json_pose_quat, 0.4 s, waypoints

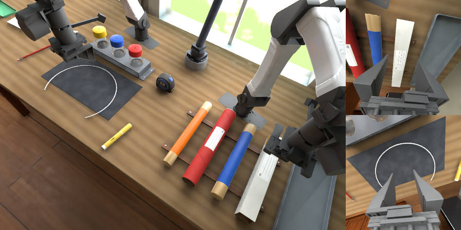R 383 -211 119, -4 10 -99, -5 99 11, 49. L 176 479 117, -1 -1 -100, -14 99 0, 71. Camera 620 388 646, -44 -34 -83, -69 71 8
{"right": {"position": [0.383, -0.211, 0.119], "rotation": [0.017, 0.027, -0.998, -0.052], "gripper": 0.049}, "left": {"position": [0.176, 0.479, 0.117], "rotation": [0.004, 0.072, -0.997, 0.003], "gripper": 0.071}}

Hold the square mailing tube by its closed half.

{"right": {"position": [0.351, -0.070, 0.129], "rotation": [0.010, 0.058, -0.990, -0.130]}, "left": {"position": [0.181, 0.473, 0.099], "rotation": [0.002, 0.097, -0.995, -0.007]}}
